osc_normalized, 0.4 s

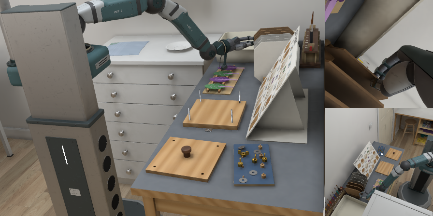R 612 -591 128, 15 -99 6, 99 15 0, 0, tips 16 42 122, 21 54 124, 5 55 124. Base. Camera -1175 -848 711, 83 35 -44, 33 -93 -12

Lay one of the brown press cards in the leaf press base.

[-0.003, -0.005, 0.039, 0.000, 0.000, 0.000, 1.00, 0.000, 0.000, 0.000, 0.000, 0.000, 0.000, 0.000, 0.000, 0.000, 0.000, 0.000, 0.000]
